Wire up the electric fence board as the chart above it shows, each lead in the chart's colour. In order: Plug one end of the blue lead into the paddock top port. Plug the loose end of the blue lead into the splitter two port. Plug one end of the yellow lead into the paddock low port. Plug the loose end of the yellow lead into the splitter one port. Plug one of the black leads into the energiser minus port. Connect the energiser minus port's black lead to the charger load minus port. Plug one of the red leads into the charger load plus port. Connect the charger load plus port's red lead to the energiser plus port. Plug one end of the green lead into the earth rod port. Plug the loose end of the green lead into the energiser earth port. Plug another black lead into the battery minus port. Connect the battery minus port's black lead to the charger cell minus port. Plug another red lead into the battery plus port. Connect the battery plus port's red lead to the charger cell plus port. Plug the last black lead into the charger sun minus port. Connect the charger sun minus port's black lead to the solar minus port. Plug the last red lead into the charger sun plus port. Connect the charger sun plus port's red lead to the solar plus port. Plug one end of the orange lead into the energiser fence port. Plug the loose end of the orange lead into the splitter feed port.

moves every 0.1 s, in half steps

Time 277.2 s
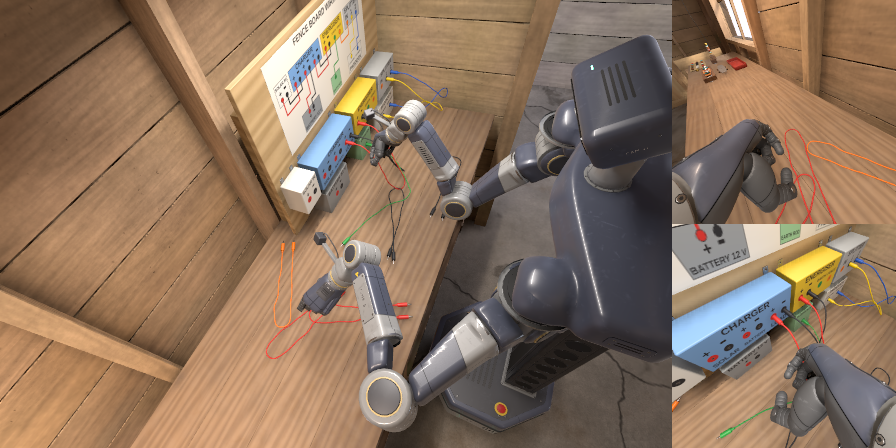C554 R497700449453583471494530595010t518529606i518565608m506544574r490541565l478539559e562712413 L452714346468590530568500573010t517471607i517435608m506457574r490459566l478461559e500667274

R444550408515458500500
R446576424518452503500
R450596443520450504500
R455608456521450506500
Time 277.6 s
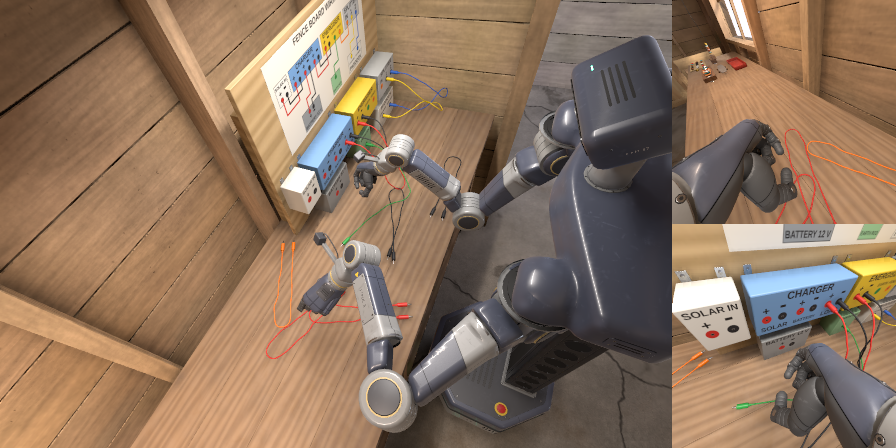C554 R486715431464588468461517591010t518529606i518565608m506544574r490541565l478539559e571719408 L452714346468590530568500573010t517471607i517435608m506457574r490459566l478461559e500667274

R459612464518452509500
R463608468516456509500
R469598475513464510500
R481580484510474508500
